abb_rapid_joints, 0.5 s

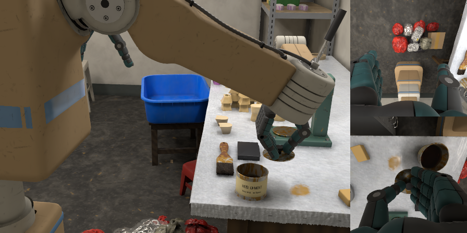R joints 8 63 87 -118 94 90, 427 -588 118, 1 0 -100, 0 100 0, 12, tips 0 -21 180, 43 17 183, 14 17 183, -14 17 183, -43 17 183. L joints 80 -3 37 13 -109 115, 678 -6 288, 0 0 -100, 0 -100 0, 156, tips 0 97 180, 43 -93 183, 14 -93 183, -14 -93 183, -43 -93 183. Torso joints 456. Camera -604 -435 582, 93 13 -35, 13 -99 0
T_ROB_R: MoveAbsJ [8.0,62.6,87.0,-117.8,93.5,89.9], vmax, fine, tool0;
T_ROB_R: g_MoveTo 12.2;
T_ROB_R: Set_thumb [0.0,-21.3,179.5];
T_ROB_R: Set_index [42.7,16.7,183.4];
T_ROB_R: Set_middle [14.2,16.6,183.3];
T_ROB_R: Set_ring [-14.2,16.8,183.4];
T_ROB_R: Set_little [-42.7,16.6,183.3];
T_ROB_L: MoveAbsJ [80.0,-3.2,36.8,12.7,-109.0,115.3], vmax, fine, tool0;
T_ROB_L: g_MoveTo 156.4;
T_ROB_L: Set_thumb [0.0,96.6,180.2];
T_ROB_L: Set_index [42.7,-93.4,183.4];
T_ROB_L: Set_middle [14.2,-93.4,183.4];
T_ROB_L: Set_ring [-14.2,-93.4,183.4];
T_ROB_L: Set_little [-42.7,-93.4,183.4];
Set_torso [456.2];

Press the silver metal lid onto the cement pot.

T_ROB_R: MoveAbsJ [-4.2,70.3,106.7,-110.1,89.5,104.7], vmax, fine, tool0;
T_ROB_R: g_MoveTo 0.0;
T_ROB_R: Set_thumb [0.0,2.2,169.2];
T_ROB_R: Set_index [42.7,7.0,179.8];
T_ROB_R: Set_middle [14.2,7.0,179.8];
T_ROB_R: Set_ring [-14.2,6.9,179.6];
T_ROB_R: Set_little [-42.7,7.0,179.8];
T_ROB_L: MoveAbsJ [80.1,-3.2,36.5,12.7,-108.7,115.2], vmax, fine, tool0;
